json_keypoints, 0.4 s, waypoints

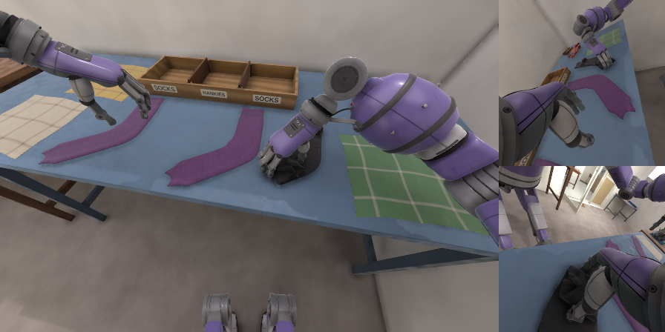R 455 -95 18, 3 -6 -100, -38 92 -7, 79, tips 15 0 125, 21 94 126, 4 94 125, -13 94 122. L 502 270 143, 0 0 -100, -40 92 0, 50, tips 15 -14 124, 21 -79 125, 4 -79 125, -12 -79 122. Base. Head 0 54. Camera 196 0 374, 59 0 -81, 0 -100 0
{"right": {"points": [451.3, -87.7, 137.4, 473.7, -140.7, 21.0, 435.7, -49.3, 14.3], "thumb": [14.7, -0.1, 124.7], "index": [21.0, 94.1, 125.8], "middle": [3.8, 94.2, 125.2], "ring": [-12.7, 93.7, 121.8]}, "left": {"points": [502.5, 270.0, 262.7, 488.1, 302.3, 142.8, 516.0, 238.1, 142.6], "thumb": [15.2, -14.3, 124.3], "index": [20.9, -79.5, 125.3], "middle": [4.0, -79.2, 125.3], "ring": [-12.3, -79.3, 121.7]}, "base": [0.0, 0.0, 0.000], "head": [-0.001, 0.943]}

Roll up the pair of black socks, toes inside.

{"right": {"points": [449.5, -81.2, 136.4, 469.3, -130.1, 20.3, 436.5, -51.2, 13.2], "thumb": [15.2, 8.5, 125.2], "index": [21.0, 89.0, 125.8], "middle": [3.8, 89.7, 125.1], "ring": [-12.7, 87.9, 121.8]}, "left": {"points": [502.5, 270.0, 262.6, 488.2, 302.2, 142.8, 516.0, 238.3, 142.5], "thumb": [15.5, -14.1, 124.3], "index": [20.9, -79.7, 125.3], "ring": [-12.3, -79.5, 121.8]}, "base": [0.0, 0.1, 0.000], "head": [-0.002, 0.942]}
